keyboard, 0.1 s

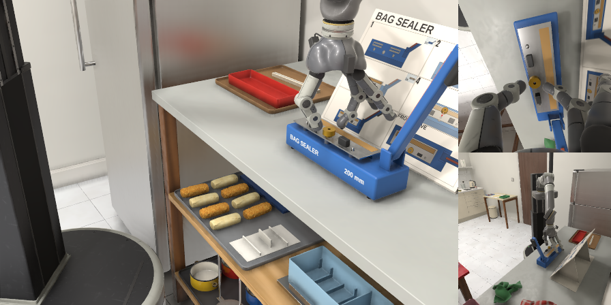R 202 439 1001, 0 100 0, 96 0 27, 33, tips 0 -29 175, 30 120 161, 0 27 178, -30 120 161. Base. Camera 547, -1 46 89, 100 1 0

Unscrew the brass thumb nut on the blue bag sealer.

> e12 ring 0 1 0
